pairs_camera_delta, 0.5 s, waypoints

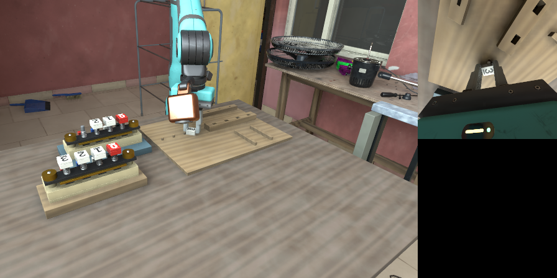R -48 -33 864, -5 88 47, 98 14 -16, 25. Camera 402, 5 -88 -47

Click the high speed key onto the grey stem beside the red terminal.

position x=-2 y=-18 z=-11 grip=-25
